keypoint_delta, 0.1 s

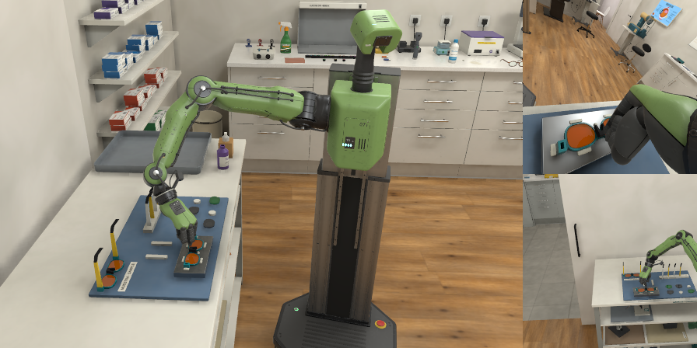R -208 841 1165, 5 100 2, 70 -2 -71, 0, tips 21 44 80, 17 49 125, 6 43 74, -10 40 66. Base. Camera 915, 0 46 89, 100 -1 0

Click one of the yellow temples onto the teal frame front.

R489497500514498508511498505t500500501i500498500m500500500r500500500 B500500500
